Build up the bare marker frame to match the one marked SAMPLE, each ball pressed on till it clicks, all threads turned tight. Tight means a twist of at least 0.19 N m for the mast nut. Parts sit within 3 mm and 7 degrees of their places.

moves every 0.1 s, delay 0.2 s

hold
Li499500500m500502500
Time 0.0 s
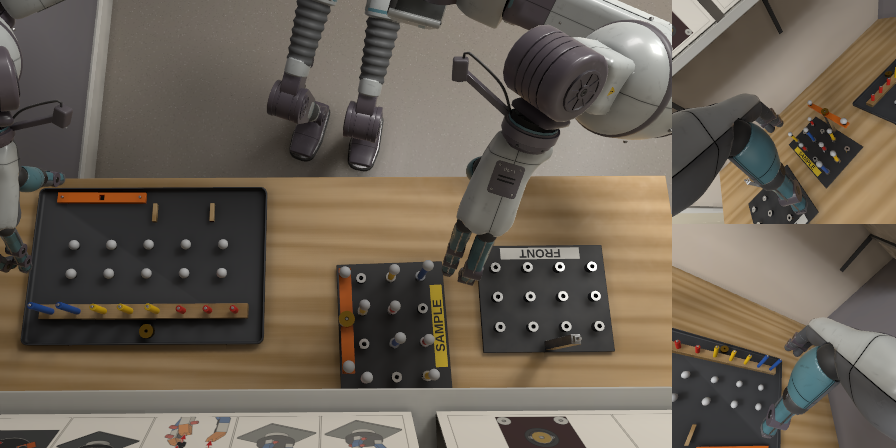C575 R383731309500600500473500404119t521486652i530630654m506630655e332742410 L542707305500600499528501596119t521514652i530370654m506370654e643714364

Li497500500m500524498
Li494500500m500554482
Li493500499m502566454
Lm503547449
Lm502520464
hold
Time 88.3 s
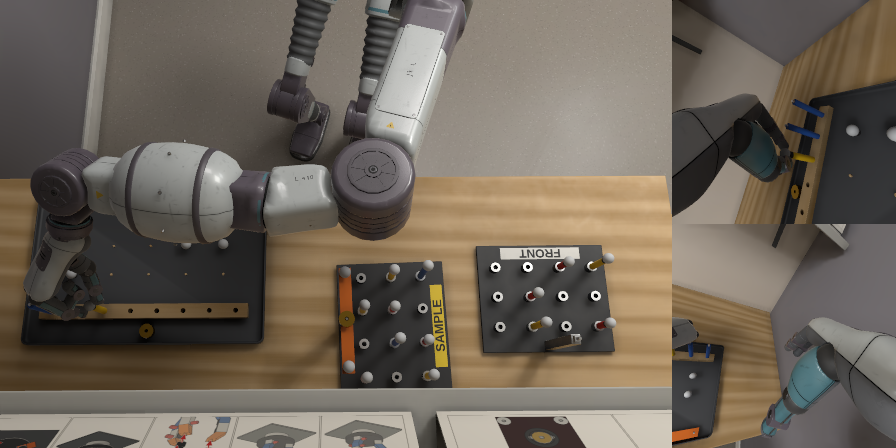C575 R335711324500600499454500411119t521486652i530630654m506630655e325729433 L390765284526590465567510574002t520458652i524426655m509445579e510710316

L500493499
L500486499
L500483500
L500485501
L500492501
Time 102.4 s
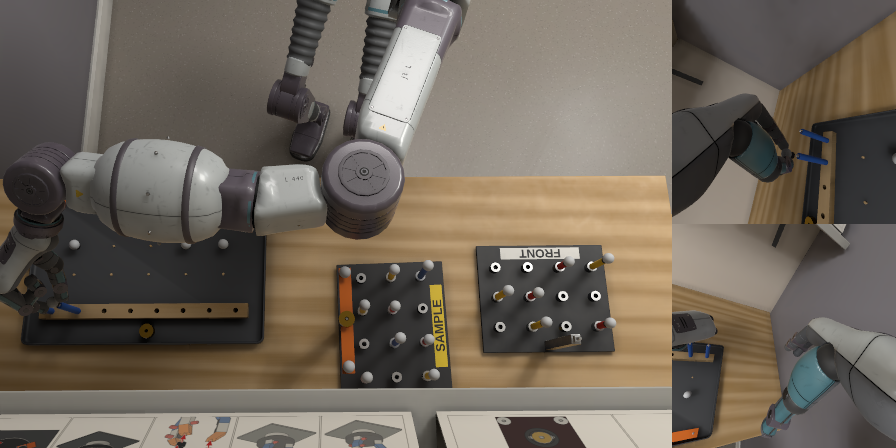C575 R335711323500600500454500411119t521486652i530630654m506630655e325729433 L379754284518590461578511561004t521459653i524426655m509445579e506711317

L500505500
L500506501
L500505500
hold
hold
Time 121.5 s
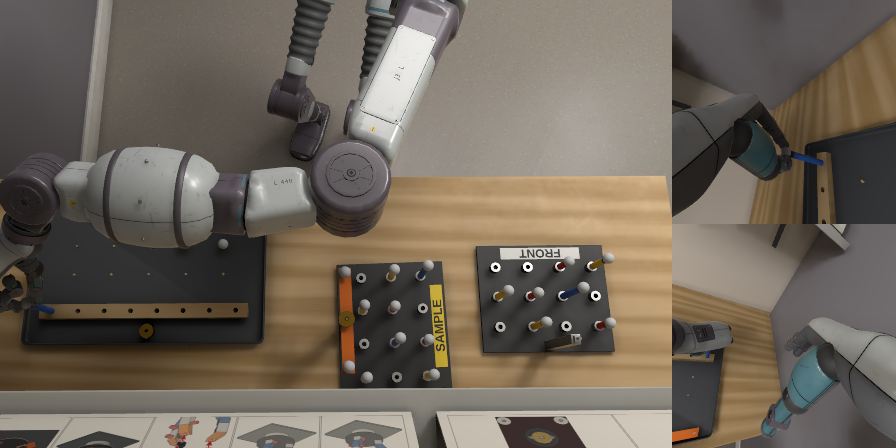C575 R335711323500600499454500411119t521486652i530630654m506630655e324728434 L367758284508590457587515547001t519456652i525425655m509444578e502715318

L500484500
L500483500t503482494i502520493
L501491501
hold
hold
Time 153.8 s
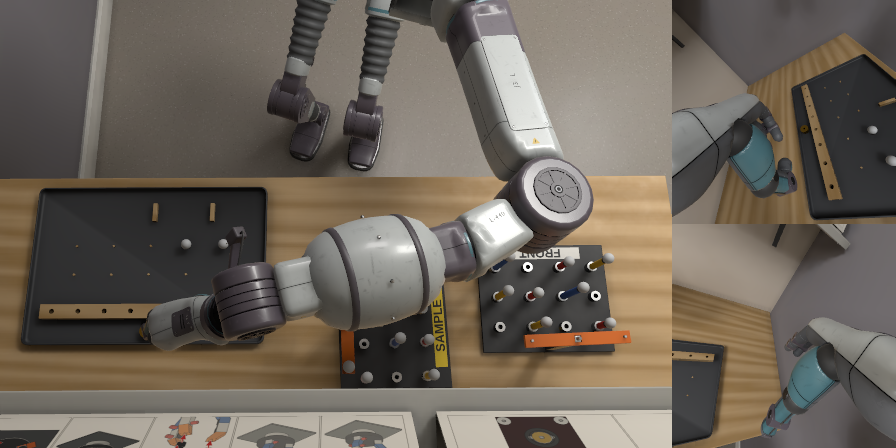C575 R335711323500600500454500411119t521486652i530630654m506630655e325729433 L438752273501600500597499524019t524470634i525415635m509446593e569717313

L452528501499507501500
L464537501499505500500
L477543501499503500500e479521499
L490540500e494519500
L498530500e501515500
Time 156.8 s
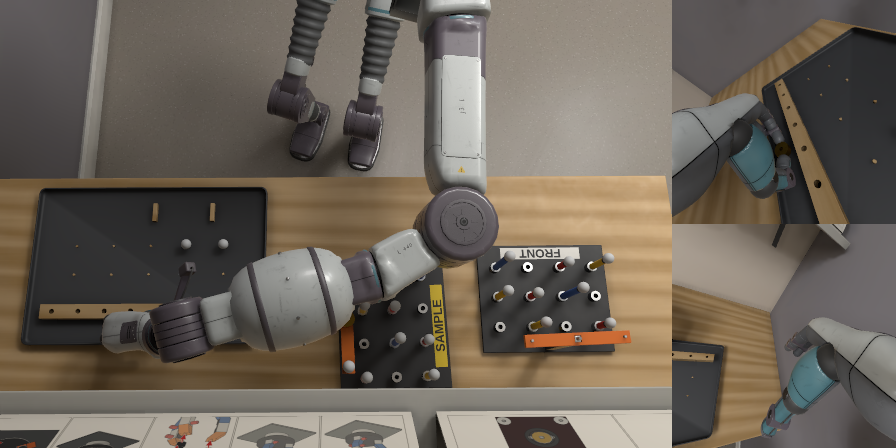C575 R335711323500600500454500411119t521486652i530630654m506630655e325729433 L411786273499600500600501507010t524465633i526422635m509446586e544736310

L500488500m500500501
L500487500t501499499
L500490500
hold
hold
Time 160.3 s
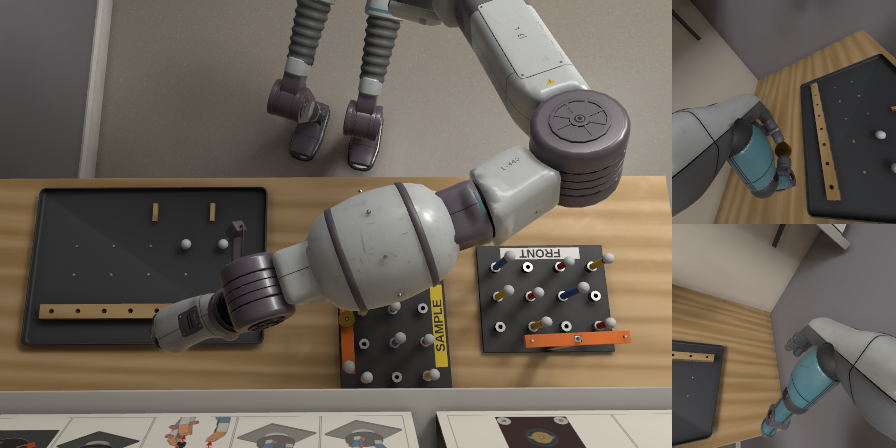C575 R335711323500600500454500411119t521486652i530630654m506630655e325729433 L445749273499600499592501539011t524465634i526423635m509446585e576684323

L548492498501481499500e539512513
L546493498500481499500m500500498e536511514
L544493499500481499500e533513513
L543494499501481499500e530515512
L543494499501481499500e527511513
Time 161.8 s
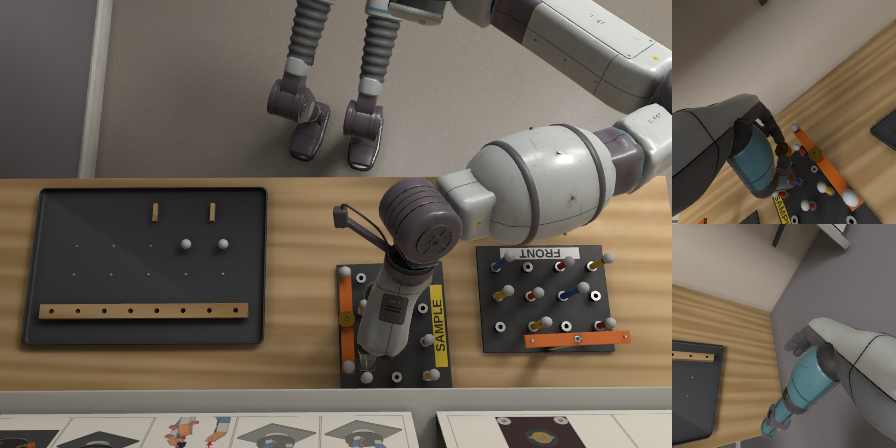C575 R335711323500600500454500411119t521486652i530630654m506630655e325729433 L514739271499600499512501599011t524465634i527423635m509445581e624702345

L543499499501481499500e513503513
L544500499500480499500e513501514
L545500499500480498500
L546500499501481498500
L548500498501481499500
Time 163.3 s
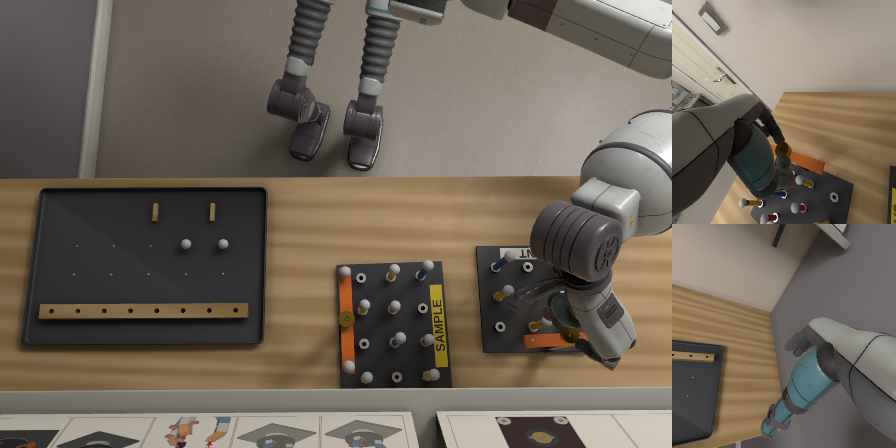C575 R335711323500600500454500411119t521486652i530630654m506630655e325729433 L590740270499600500425499566011t524465634i527423635m509445581e646714370

L502504499t500498500i500502499m500500501
Lm500500503
hold
L500501501t500497499m500501503
L499504501
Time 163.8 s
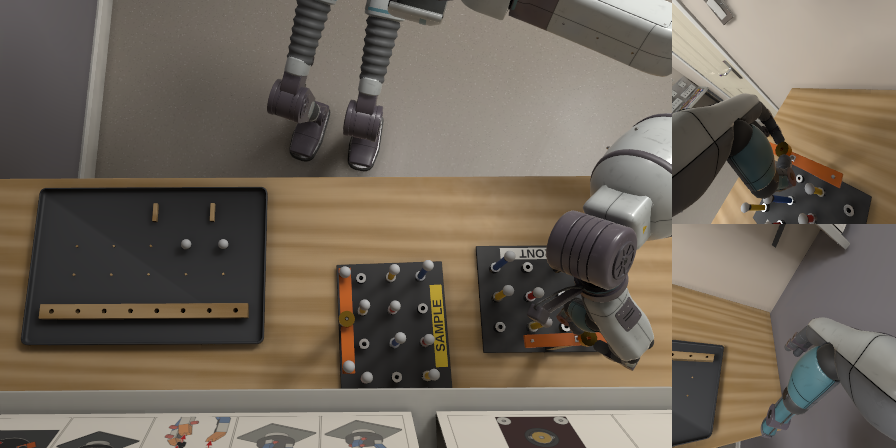C575 R335711323500600500454500411119t521486652i530630654m506630655e325729433 L595743269500600500422500562011t525465634i526423636m509445582e648716372

L499508501
L498509501500500499500
L498510501
L500508501
L502506500
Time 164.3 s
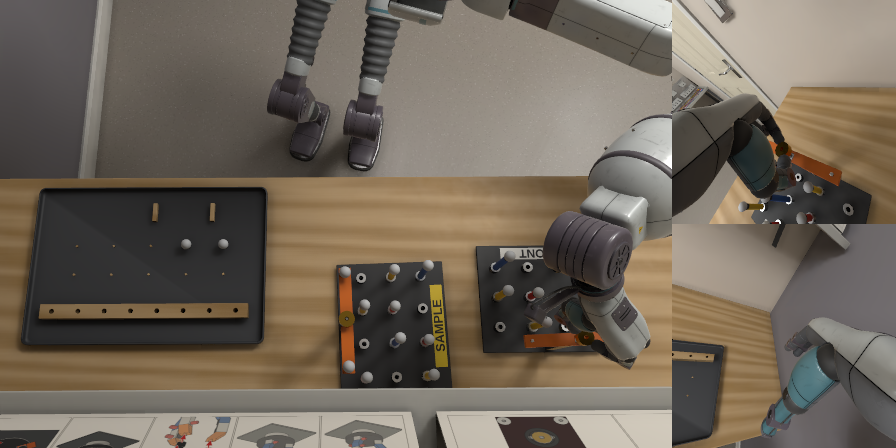C575 R335711323500600500454500411119t521486652i530630654m506630655e325729433 L595746270501600500422501562011t525465634i526423636m509446585e648717372

L503503500
L502503500
L501503500
L500503500
L500503500
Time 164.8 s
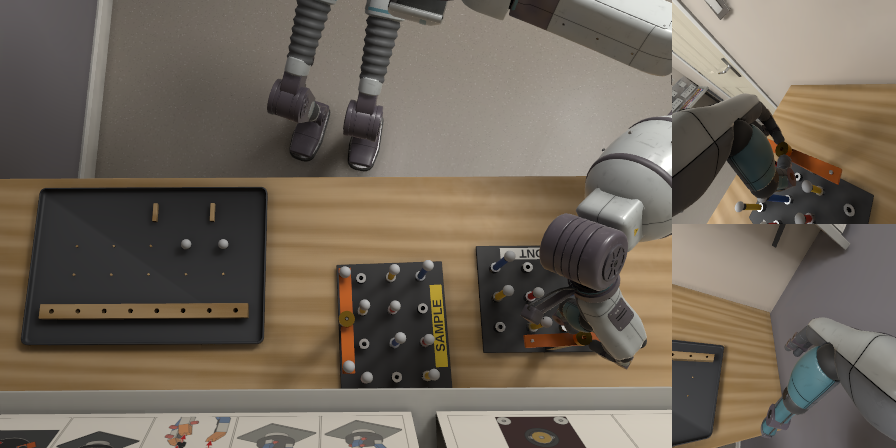C575 R335711323500600500454500411119t521486652i530630654m506630655e325729433 L596749270501600500422501562010t525465634i526423636m509446585e649718373

L500504500
Lt500498499
hold
hold
L499501498500522501500t500495499i500504499
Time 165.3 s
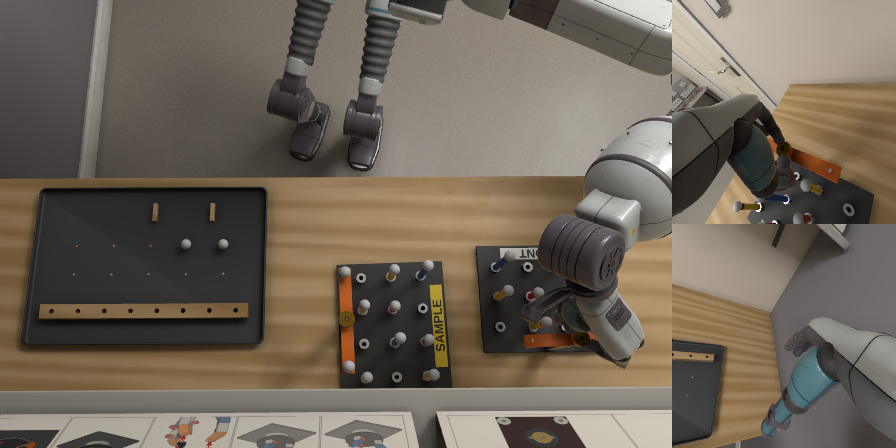C575 R335711323500600500454500411119t521486652i530630654m506630655e325729433 L596750270501600500422501562010t525465634i526423635m509446585e649718373

L498501498501544502500t501493498i501506498m500499497
L499500499500554502500t501493498i501508497m500500497
L499500499499553502500t501492497i501508496m500500496
L499500499499550502500t501493497m500499497
L498500499499547502500
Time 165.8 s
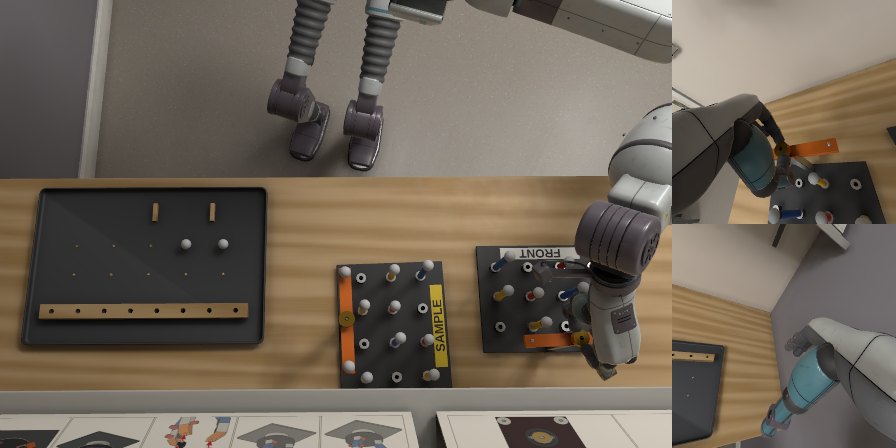C575 R335711323500600500454500411119t521486652i530630654m506630655e325729433 L595751269501600501468499595008t525463633i526423635m509445582e654723383

L498499499499545502500m500499498
L498499500499545502500
L498499500499545502500
L497499500500545502500
L497498500500546501500
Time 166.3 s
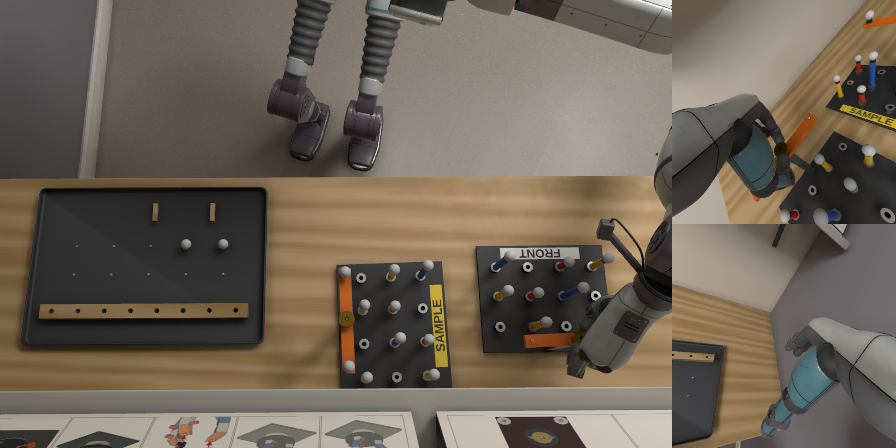C575 R335711323500600500454500411119t521486652i530630654m506630655e325729433 L595751269501600500548499588009t524463633i526423635m509444579e656726390

Re499500500 L497498500500547500500e486488470
L497498500500550500500t501497499i501504499
L497497501500556500500t500499500i500499500
L497498501500548500500t500501500
L498499500501528500500i500499499
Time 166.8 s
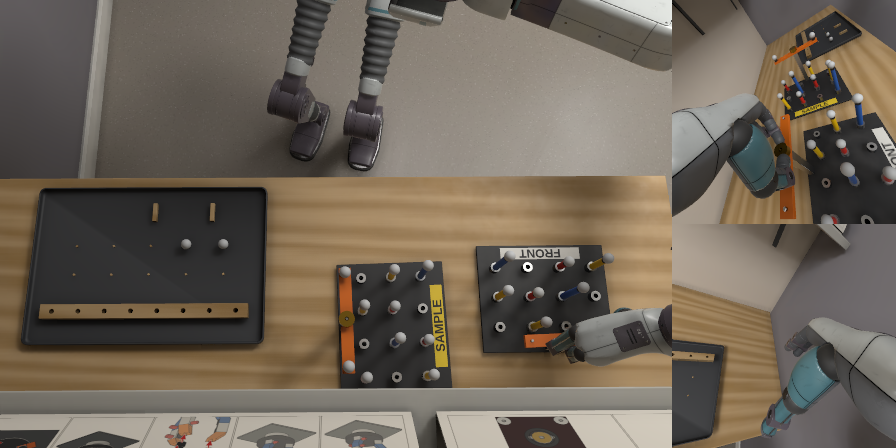C575 R335711323500600500454500411119t521486652i530630654m506630655e325729433 L594751268500600499598500522010t524464633i526424635m509444579e651722378

L500500500502499499500t500500499i500499500
L501500500502469498500t499501499i499498500e514505524
L502500501501452498500t499504499i499494500m500500502
L502500502500448499500t500505500m500501507
L502500501499450500500m500500507
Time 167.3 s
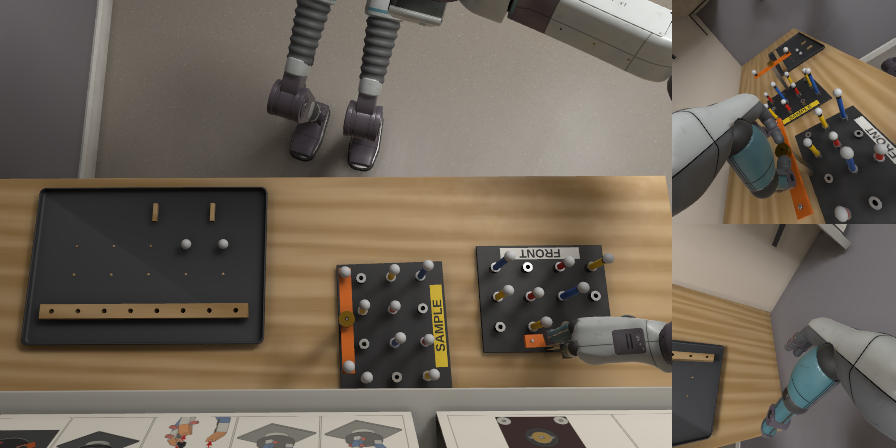C575 R335711323500600500454500411119t521486652i530630654m506630655e325729433 L594751268500600501599500516013t524466633i526421635m509444579e647719371

L501500500499452500500t500500501m500500507
L501501500499454500500t500498500i500499501m500500507
L502500501499454500500m500501506
L502500502498455499500m500501504
L501500502499455499500
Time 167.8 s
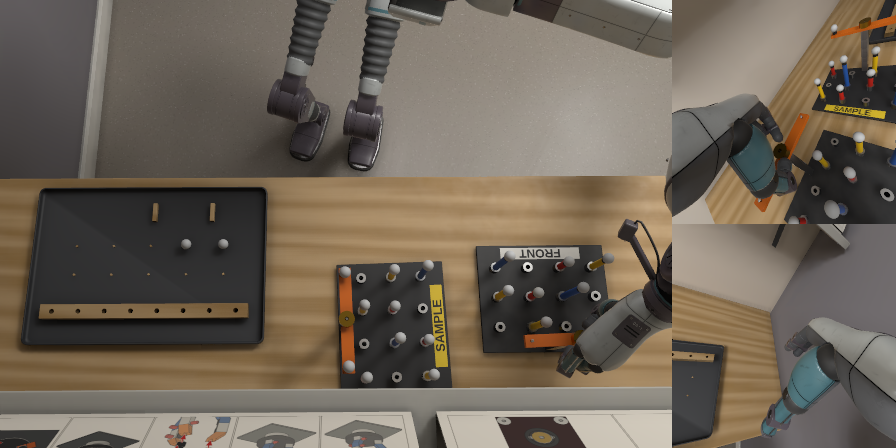C575 R335711323500600500454500411119t521486652i530630654m506630655e325729433 L594751268500600502554499584018t524469633i526416635m509445590e655725387

L501500501499454499500m500500501
L501499501499452498500
L500499501499451498500t500498500i500502500
Re499500500 L500499501500447498500t500495500i500505500e485485467
L500499501500446498500i500505500
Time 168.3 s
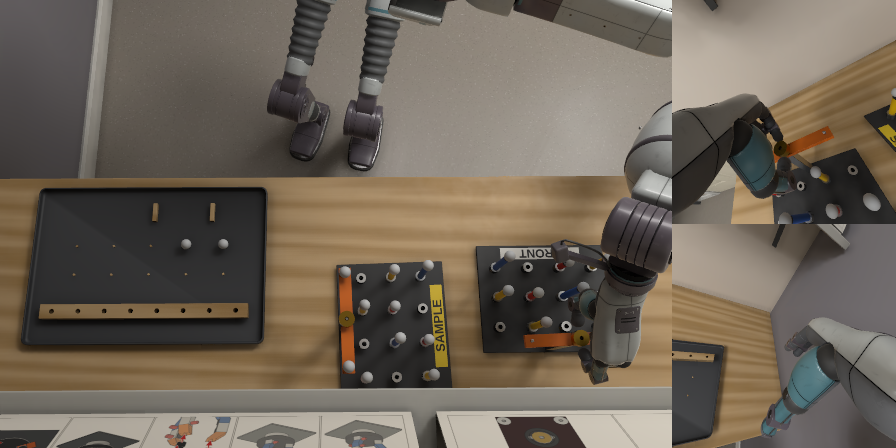C575 R335711323500600500454500411119t521486652i530630654m506630655e325729433 L595751270499600501476499597017t524468633i526416636m509446593e656725388

L501497501499456497500i501505500
L499497500499477497500t500498500i500499500
L501500499500512498500
L501500499500539499500t500498500
L502500500499551500500t500501500
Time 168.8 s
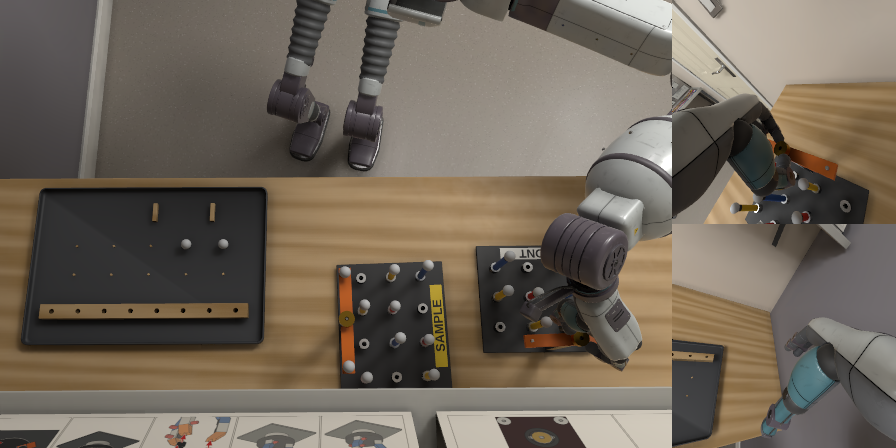C575 R334712323500600500454500411119t521486652i530630654m506630655e325728433 L595751270499600500425499566010t524463633i526420636m509446593e649719374

L502499499499552501500t500499499i500504499m500500499
L501499498499550502500t500496498i501507497m500500496
L500499497499547502500t501493497i502509496
L499499498498545502500m500500496
L499498498498544502500i501507498m500500496
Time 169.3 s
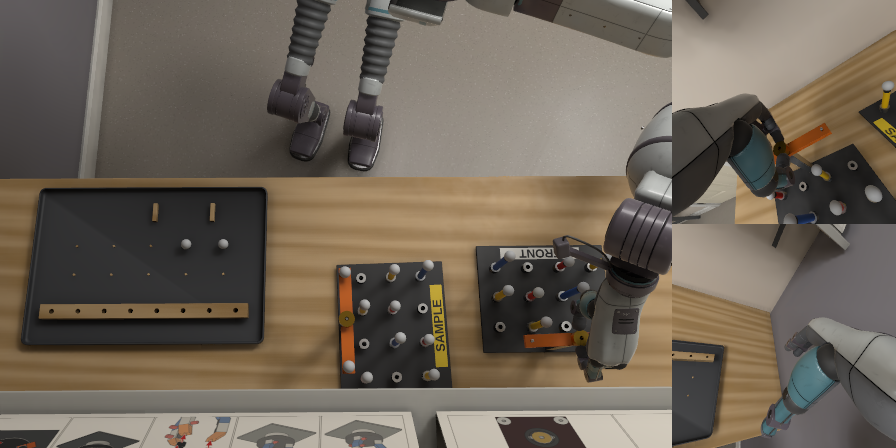C575 R335711323500600500454500411119t521486652i530630654m506630655e325728433 L595751269502600502501498600008t524462633i526421635m509446590e656725388

L499498498499544502500t501493497m500500496
L499498498500545502500m500500496
L498499499500546502500t500492497i501507497m500500496e491491477
L498498499500547501500m500500496
Re499499501 L498498499500550501500t500496499i500503499m500500499e482484463
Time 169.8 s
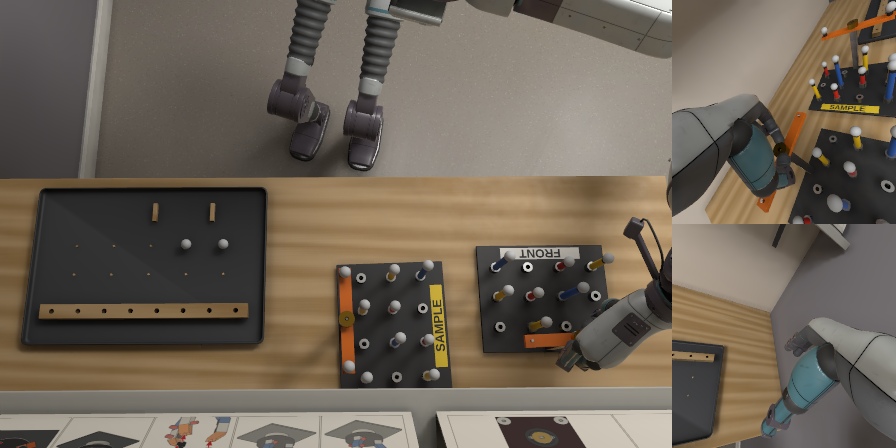C575 R335711323500600500454500411119t521486652i530630654m506630655e325728433 L595751269501600500572499569008t525462633i526423635m509446584e655725387

L497498499501553500500t501500500i500500499m500500503
L497497499500550500500i500499500m500500503
L497498499501533500500t500501500
L499500500502504499500t499500499i500498500
L501500500502473499500
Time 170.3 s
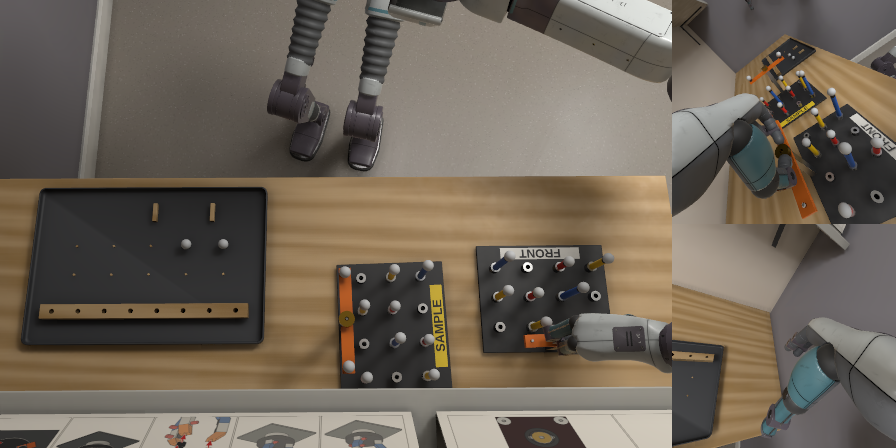C575 R335711323500600500454500411119t521486652i530630654m506630655e324728433 L594751268499600498600501493011t526465634i526422635m509446584e647719370

L502501500501453499500t498503499i499495500
L502500501500448499500t499504499
L501499501499450500500
L501500501499452500500t500501500m500500502
L501501501499453500500t500499500i500499500m500500505
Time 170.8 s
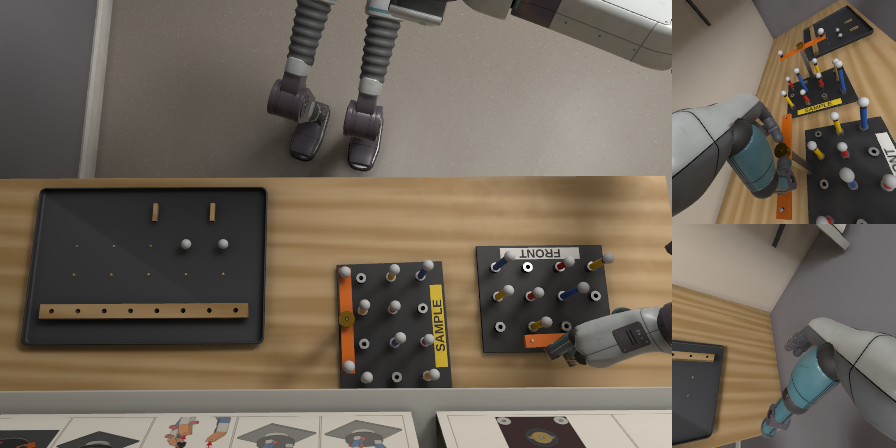C575 R335711323500600500454500411119t521486652i530630654m506630655e324728433 L594751268501600501588499548017t524468633i526417635m509445584e652722378

L501500501499454500500m500500506
L501500501499455499500m500500505
L501499502499455499500m500500504
L501500501499455499500
L501500501499453499500
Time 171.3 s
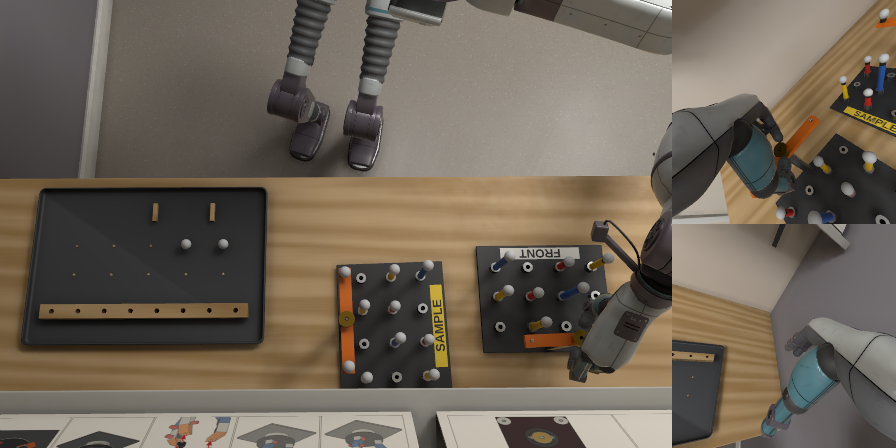C575 R335711323500600500454500411119t521486652i530630654m506630655e324728433 L595751269500600501526499597017t524468633i526416635m509446591e656726390

L500500501499451498500t500499501i500501501e490490478
Re500502497 L500499502500448498500t500496501i500504501e485485468
L500499502500446498500t500495500i500505500
L500498501500456497500t500496500i501506500
L499497499500475497500i501505500
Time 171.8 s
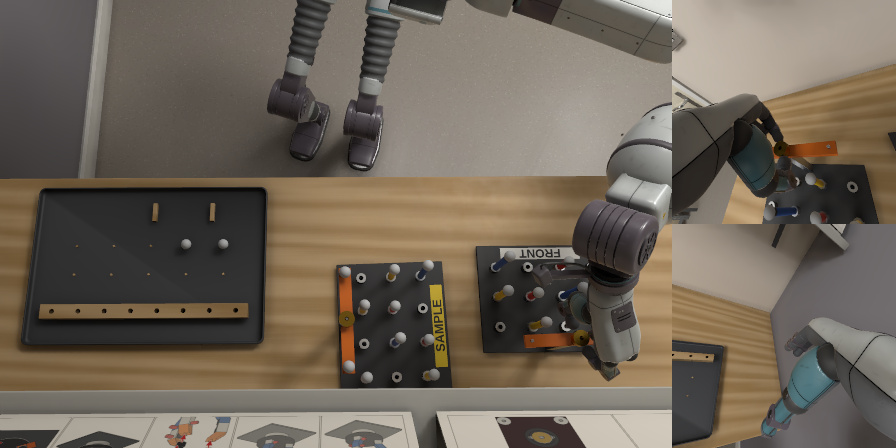C575 R335711323500600500454500411119t521486652i530630654m506630655e325728433 L595751270498600501447498585014t524466634i526418636m509446593e654723383

L500499500500491498500i500500499
Lt500503500i500502499
Lt500499498i500504498m500500499
Lt500495497i501508497m500501496
Lt501493497i502509496
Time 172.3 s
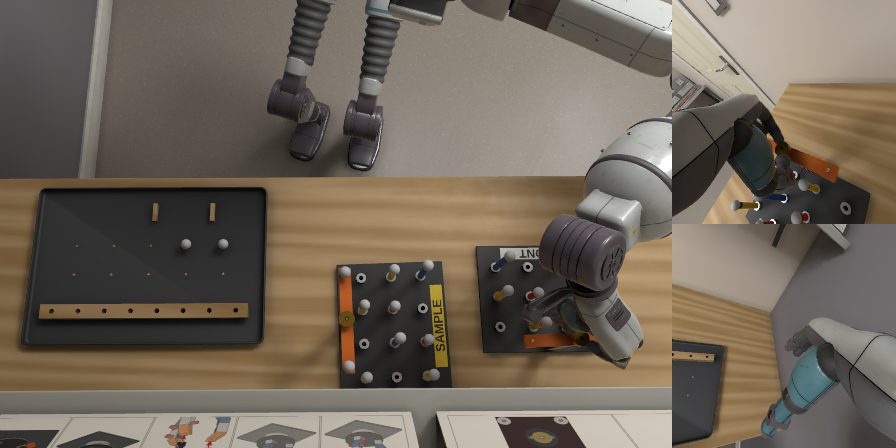C575 R335711323500600500454500411119t521486652i530630654m506630655e325729433 L595751270500600500422500562011t524465633i526421635m509446593e649719373

L499500500500501500500m500500496
L499500500500518500500t501494499i502509497m500500496
L499500499500539500500i501509497m500500496
L499500499500551501500t501494498m500500496
L499500499499552501500m500500496
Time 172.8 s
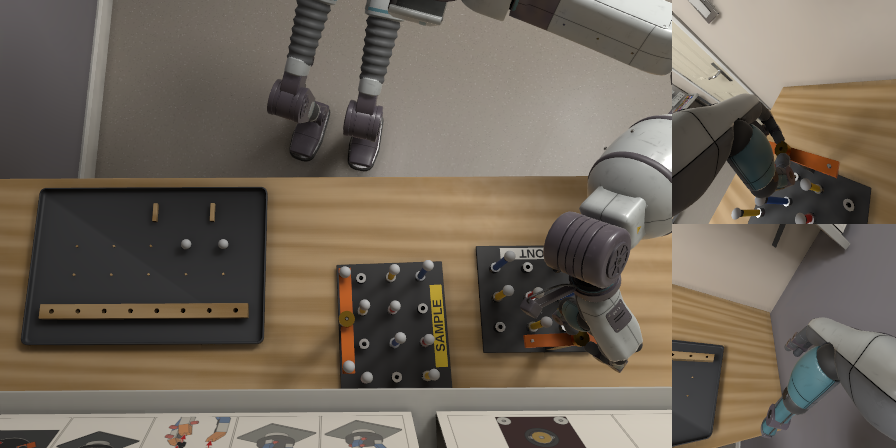C575 R335711323500600500454500411119t521486652i530630654m506630655e325729433 L595751270500600501433500574008t524462632i527423635m509446587e650720375

L498500499499550502500
L498500499499548502500m500500496
L497500499499547502500
L498500499499545502500
L498499499499544502500m500498499
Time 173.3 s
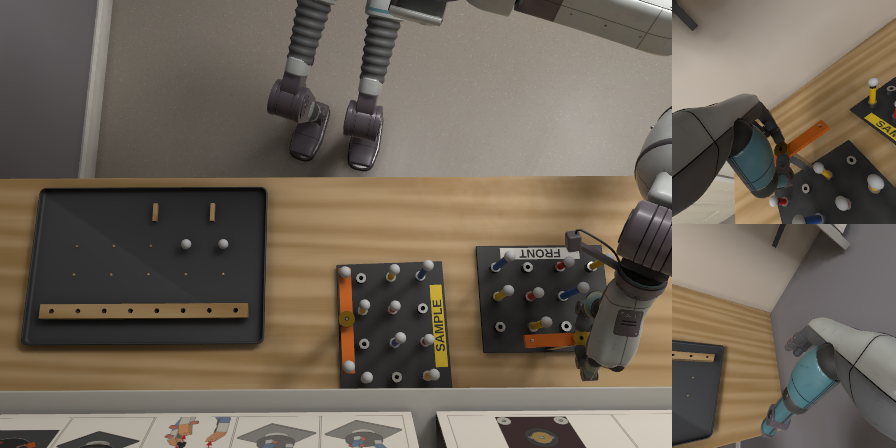C575 R335711323500600500454500411119t521486652i530630654m506630655e325729433 L595751269501600501514499599008t524462632i526423636m509446581e656725389

L498499499499544502500
L497499500500545501500e491492479
L497499500500546501500
Re499499501 L497499500500549500500t501497499i501504498e483484465
L497499500500552500500t500499500i500499500
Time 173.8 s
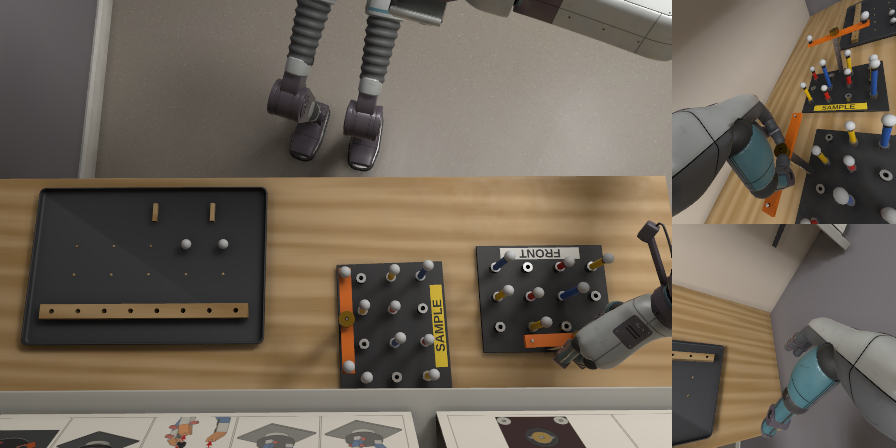C575 R335711323500600500454500411119t521486652i530630654m506630655e325728433 L594751268500600500581500559009t524463633i526424636m509444579e655724385

L497498501500550500500t500501500
L498499500500534500500
L499500500501504499500t499500499i500499500
L501500500502473498500t499501499i500498500
L502501500502454499500t499504499i499494500m500500501
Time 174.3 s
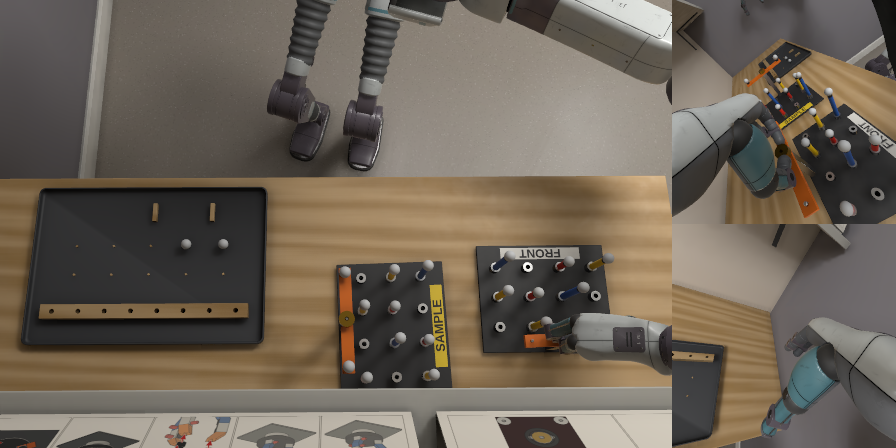C575 R335711323500600500454500411119t521486652i530630654m506630655e325728433 L593751268499600499600501493011t525465633i526423636m509444579e646718369

L502500501501449499500t500505499i499493499m500501506
L501500501499450499500t500505500m500502509
L501500501499452500500t501501501i500498500m500502509
L502501501499454500500t501498501m500500507
L503500501499455500500t500497500m500499505
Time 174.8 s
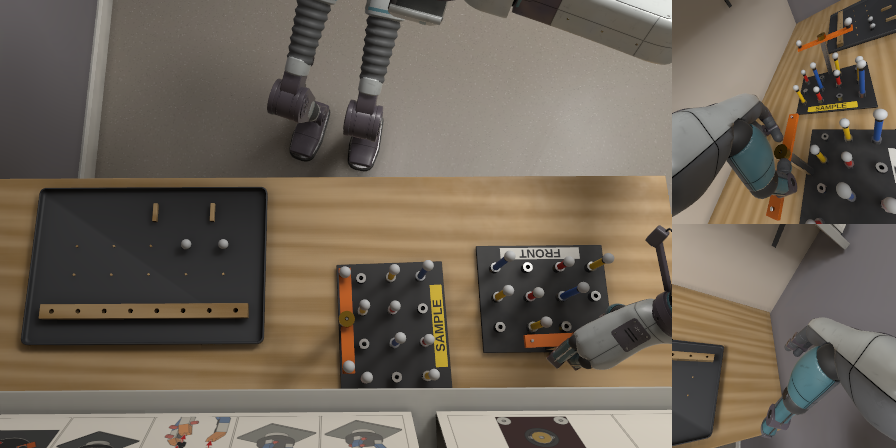C575 R335711323500600500454500411119t521486652i530630654m506630655e325728433 L594751268501600501577499564020t524471632i525416635m509446586e653723382

L502500501499456499500
L501500501499456499500
L501500501499454498500
L501500502499452498500
Re499500500 L500499502499450498500i500502500e490490477
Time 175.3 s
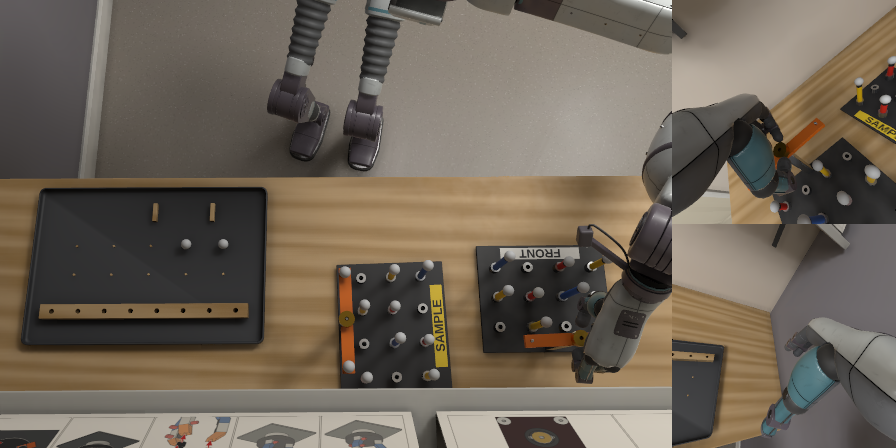C575 R335711323500600500454500411119t521486652i530630654m506630655e325728433 L595751269499600501510499600018t524469633i526416635m509445592e656726390

L500499501500447498500t500496501i500505500
L500497500500447498500t500492501i500505500e480481462
L500500500500461497500t500494500i501505500
L500498500499481497500t500498500i500500499
L501499500499511498500t500504499i500501499
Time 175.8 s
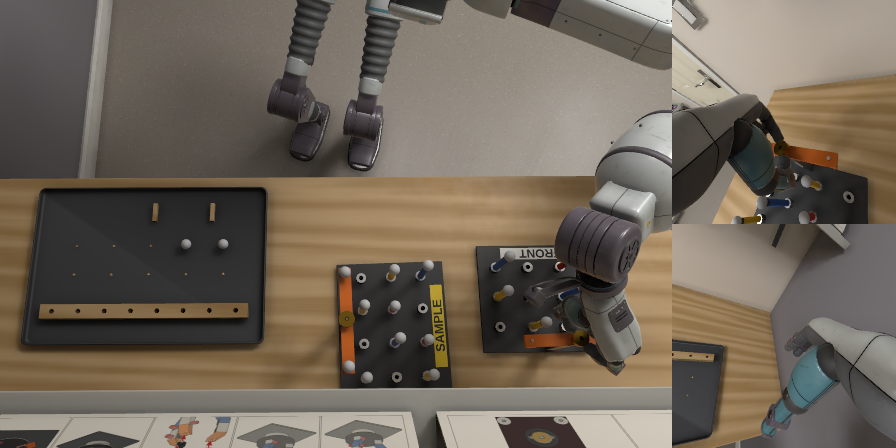C575 R335711323500600500454500411119t521486652i530630654m506630655e325728433 L595751270498600501430498571011t524463634i526420636m509445593e651721378

L502499499499537500500t501502499i501504499m500500499
L502499499500550500500t501497498i501507498m500501496
L501499499499552501500t501493498i502509497
L499500499498549502500m500500496
L499499499498546502500t500494498i501509496m500500496
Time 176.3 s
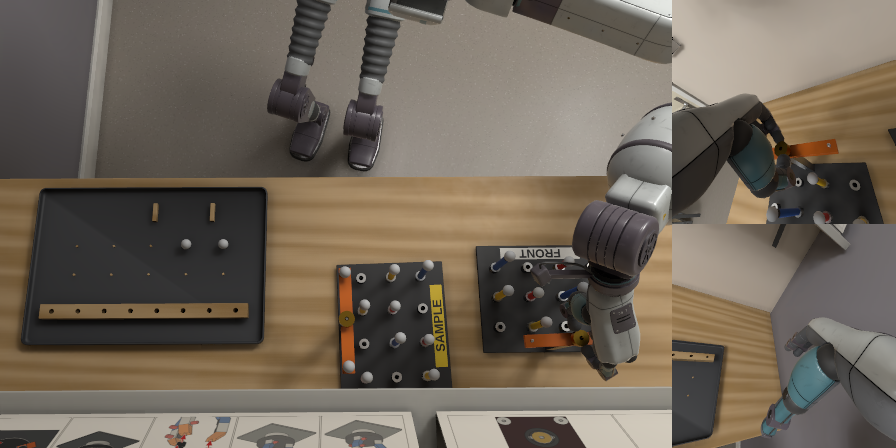C575 R335711323500600500454500411119t521486652i530630654m506630655e325728433 L595751269501600502465499594010t525463632i526421635m509446590e653722382

L499499499499545502500m500500496
L499498499499544502500t501494498i501509497m500500496
L499498499499543502500m500500496
L499499499499544501500t502493498m500500496
L498499499499545501500m500500496
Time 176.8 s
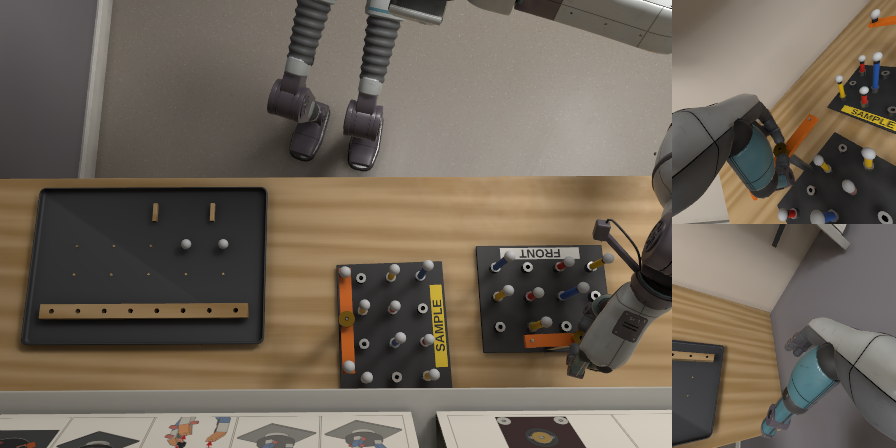C575 R335711323500600500454500411119t521486652i530630654m506630655e325728433 L595751269501600501545499590008t524463633i526423635m509446584e656725390

L498499499500546501500
Re499500500 L498499500500549501500t501496499i501504498m500499500e483488464
L497498500500553500500t499500500i500500499m500500502
L498497500500549500500t499500500i500499500
L498499499501531500500t500501500i500499500
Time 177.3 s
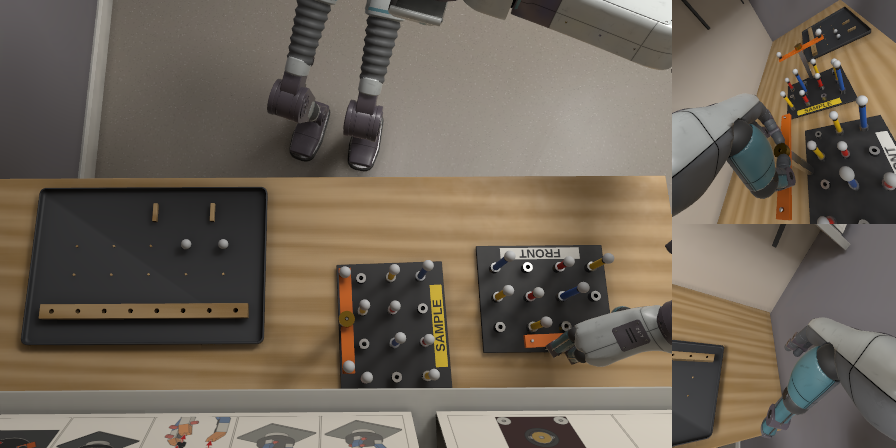C575 R335711323500600500454500411119t521486652i530630654m506630655e325728433 L594751269500600499595500531009t524464633i526423636m509445580e652723379

L499501500502503499500
L500501500502473499500t500501499i500498500
L502501501501454499500t499504499i499495500m500500501
L502501502501449499500t499505500i499494500m500500506
L502500502500450499500t500505500m500500508
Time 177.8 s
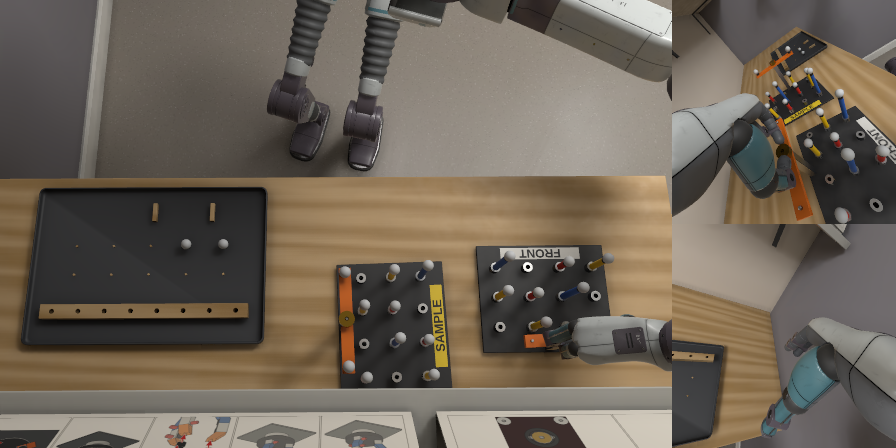C575 R335711323500600500454500411119t521486652i530630654m506630655e324728433 L594751268500600500598500517012t524466633i526421636m509446581e648720371

L501500501499452500500t500501500m500500508
L501500501499454500500t501498500m500500505
L502500501499456500500t500497500m500500503
L502501501499456499500
L501501501499456499500t500499500
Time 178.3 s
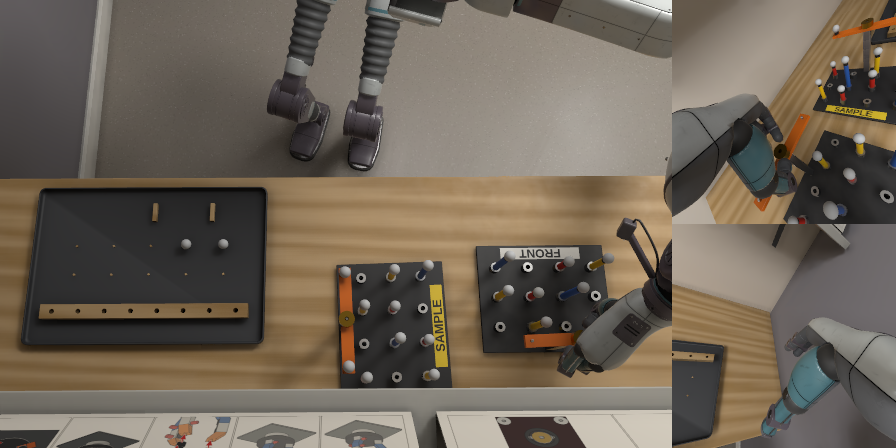C575 R335711323500600500454500411119t521486652i530630654m506630655e324728433 L594750269500600501553499585018t524469633i525416636m509446591e656725388

L500500501499454498500
L501500501499452498500m500500501
L500500501500450498500t500499500i500502499e489490477
Re501502497 L500499501500447498500t500496500i501506499
Re500504497 L500498501500447498500t500496500i501505500e481483461
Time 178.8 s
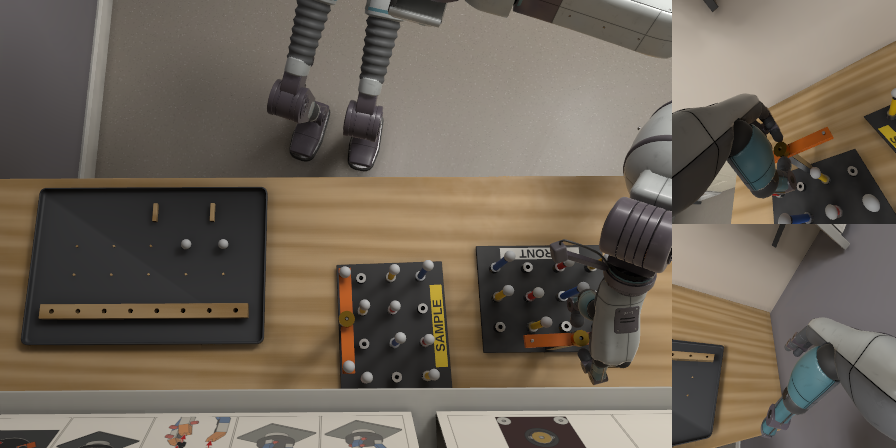C575 R335711323500600500454500411119t521486652i530630654m506630655e324728433 L595751269499600501476499597017t524468633i525416636m509446593e656725388

L500500501500461497500t500496500i500505500
L501497501499476497500i500499500
L500497501499489498500t500498500
Lt500498500
L501499500500499499500t500501499i500504499m500500499
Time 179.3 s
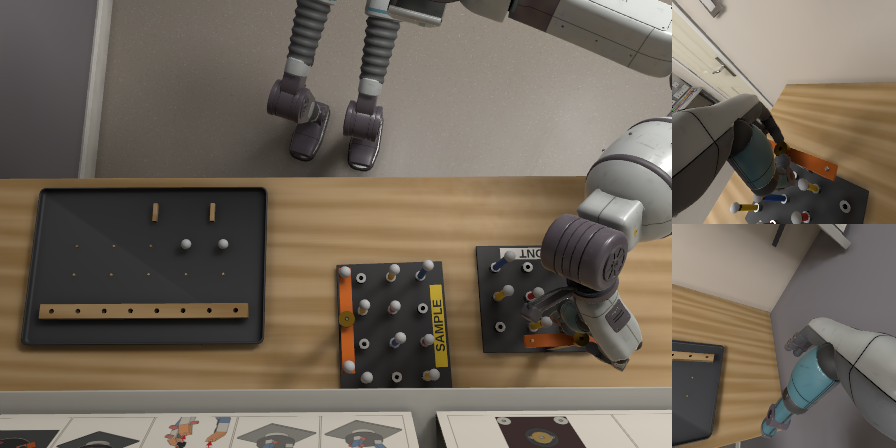C575 R335711323500600500454500411119t521486652i530630654m506630655e325729433 L595751270499600500422499563010t524463633i526420635m509446593e649720374

Lt500498498i501507498m500500497
L500500499500502499500t501495497i502509497m500501496
L500500499500521500500m500500496
L500500499500542501500t501493498i501507497m500500496
L500500499500552501500i501508497m500500496
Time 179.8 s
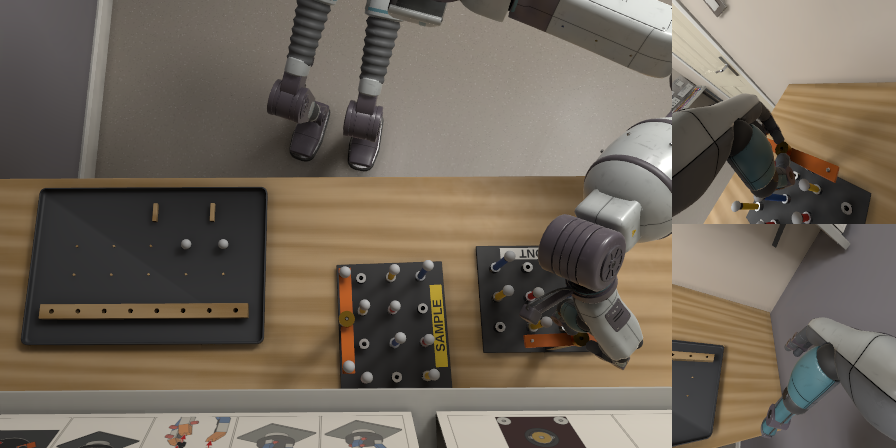C575 R335711323500600500454500411119t521486652i530630654m506630655e325729433 L595751270500600500424500565007t524462632i527422635m509447590e649720373

L500500499499553501500m500500496
L499500499499550502500m500500496
L499500499499547502500m500500496
L498500499499546502500
L498500499499545502500m500499497
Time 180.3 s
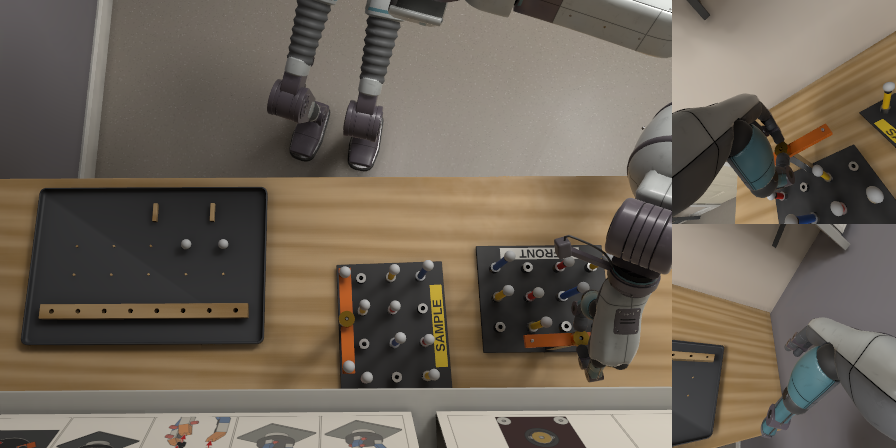C575 R335711323500600500454500411119t521486652i530630654m506630655e325729433 L595751269501600501501499600007t524462632i526422635m509446583e656725388

L498500499499544502500
L498500499499545501500
L497499499500546501500m500499498e490491478
L497499500500546501500t501495498i501506497m500499499
Re500499500 L497499500500549501500t500498499i500502499e482486464
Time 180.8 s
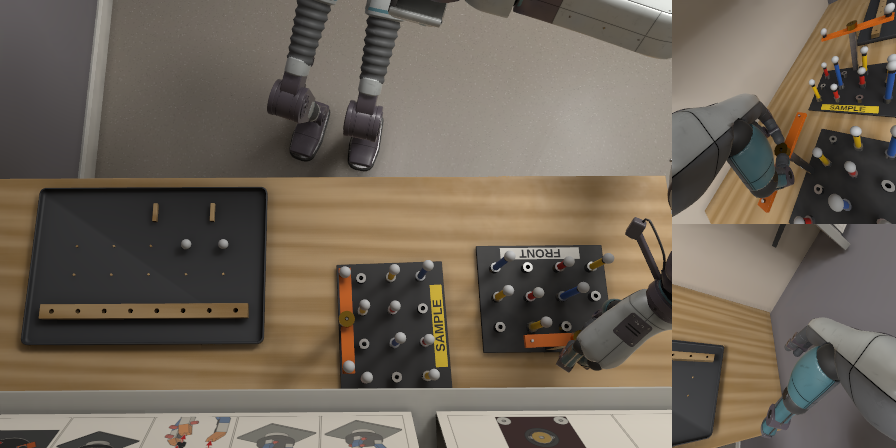C575 R335711323500600500454500411119t521486652i530630654m506630655e325729433 L595751269501600499573500569008t523462632i526423635m509445580e655725387

L497500501500551500500t500499499i500499500m500501501
L497499500500540499500t501500500i500498501
L498500500501521499500i500498500
L499501500502491499500t500500499i500498500
L501501500502464499500t499502500i499497500
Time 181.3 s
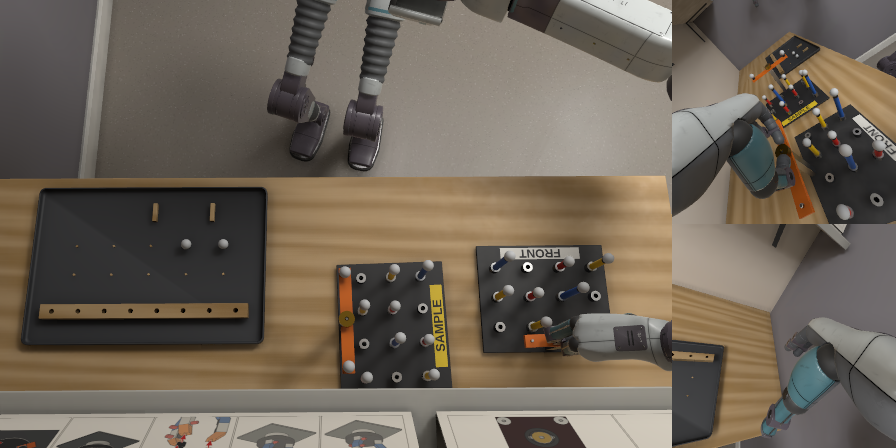C575 R335711323500600500454500411119t521486652i530630654m506630655e325728433 L594750269499600498600501499010t524464633i526422635m509445579e647720371

L502501501501450499500t499504499i499495500m500500504
L502501502500449499500t500505500m500500507
L501500501500451499500t501504500m500500507
L501500501499452500500t501501500m500500508
L502500501499453500500t501499500m500500506
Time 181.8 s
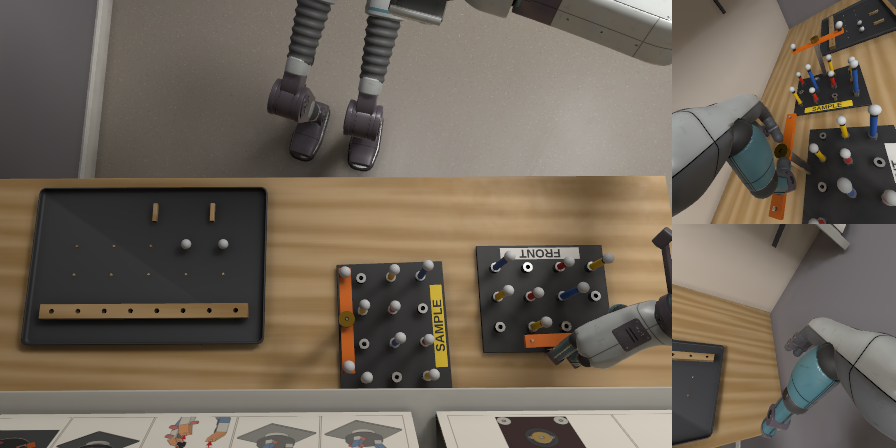C575 R335711323500600500454500411119t521486652i530630654m506630655e325728433 L594751269500600501581499559017t523469633i526417635m509446585e653723382

L502500501499454499500m500500505
L501500501499455499500
L501500501499455499500
L501500502499453498500
L501500502499451498500
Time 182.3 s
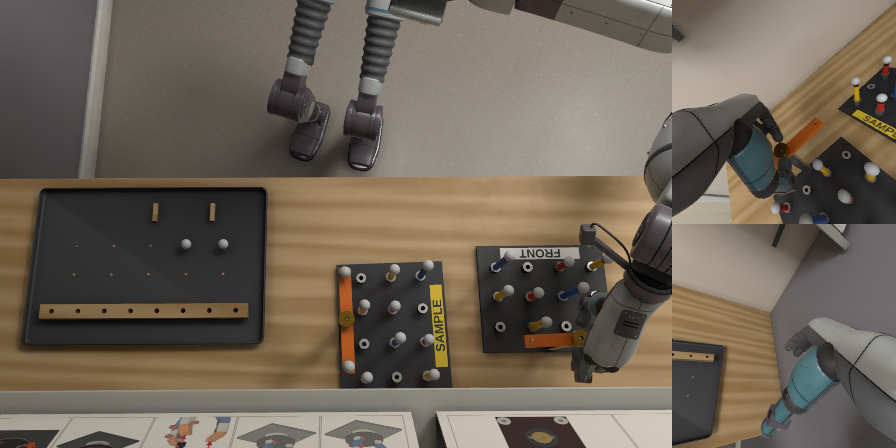C575 R335711323500600500454500411119t521486652i530630654m506630655e325728433 L595751269499600501513499599017t525469633i526416635m509446593e656725390

Re499500500 L500499501499448498500t500496500i501504500e486489469
L500499501500445498500t500493500
L501497501500452497500t499496500i500505500
L500498500500472497500t499498500i499499500
L501500499500506498500t500499500
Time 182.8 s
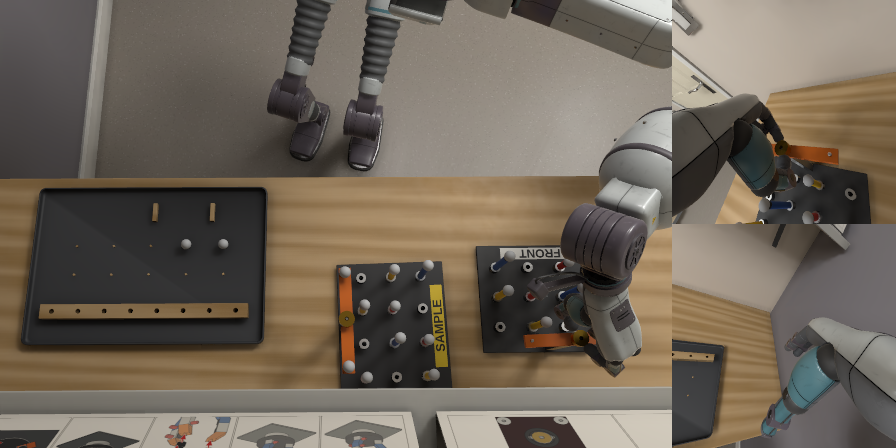C575 R335711323500600500454500411119t521486652i530630654m506630655e325728433 L595751270498600500432498573011t525464633i526419635m509446593e652722379

L501499499500535499500
L502499500499550500500t500498500i500499500
L502499499498552501500t500500499i500502500
L501500498498550501500t500497498i501506498m500500497
L500499497499548502500t501494498i502508497m500501496
